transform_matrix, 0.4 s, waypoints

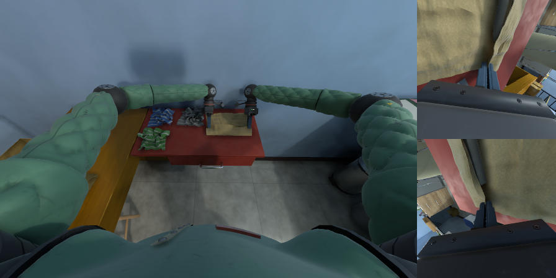R 741 -258 787, -62 1 -79, 79 -1 -62, 2. L 747 -6 786, -62 0 -79, -79 1 62, 2. Base. Head 0 52. Camera 142 -3 1433, 61 0 -79, 0 -100 0
right matrix: 0.013 0.787 -0.617 0.741 1.000 -0.012 0.006 -0.258 -0.002 -0.617 -0.787 0.787; gripper: 0.002
left matrix: -0.013 -0.786 -0.618 0.747 -1.000 0.014 0.004 -0.006 0.006 0.618 -0.786 0.786; gripper: 0.002
base: 0.000 0.000 0.000
head: -0.001 0.900

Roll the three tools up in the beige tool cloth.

right gripper: 0.017
left matrix: -0.013 -0.785 -0.619 0.747 -1.000 0.014 0.004 -0.006 0.005 0.619 -0.785 0.786; gripper: 0.015
head: 0.001 0.899
